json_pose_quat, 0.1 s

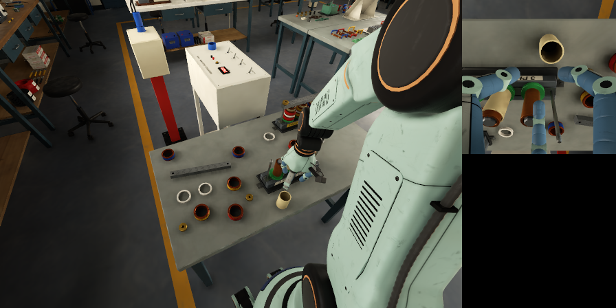R 293 -171 143, 0 0 -100, 50 87 0, 55, tips 0 -35 146, 31 18 146, -30 18 147. Base. Camera 43 178 709, 59 -27 -76, -42 -91 0
{"arm": {"position": [0.293, -0.171, 0.143], "rotation": [0.001, 0.260, 0.966, -0.001], "gripper": 0.055, "thumb": [0.000, -0.035, 0.146], "index": [0.031, 0.018, 0.146], "middle": [-0.030, 0.018, 0.147]}, "base": [0.000, 0.000, 0.000]}

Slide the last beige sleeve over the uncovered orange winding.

{"arm": {"position": [0.273, -0.150, 0.124], "rotation": [-0.001, 0.260, 0.966, 0.001], "thumb": [0.000, -0.036, 0.146], "middle": [-0.031, 0.018, 0.147]}}
